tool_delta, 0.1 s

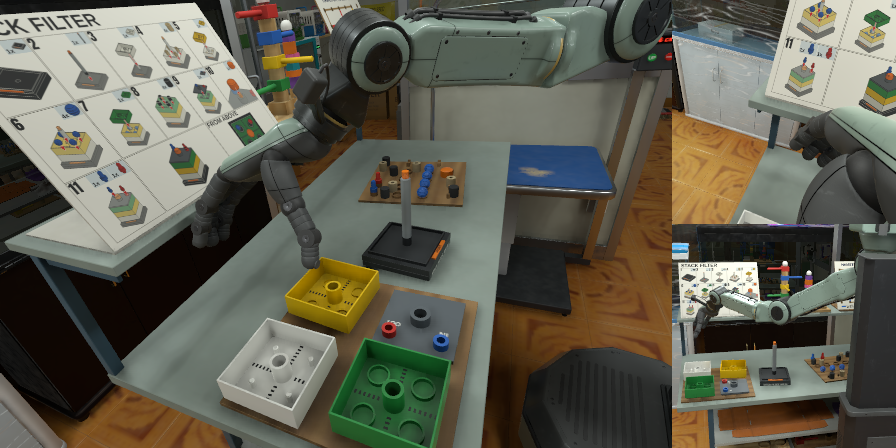R -132 242 371, -19 91 -38, -90 -1 43, 115, tips 20 -24 141, 27 137 142, 5 137 143, -16 138 139. Base. Camera 494, -6 50 86, 99 12 0

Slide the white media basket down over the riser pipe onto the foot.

R490500522500500500500t500500500i500500500m499500500r500500500 B500500500
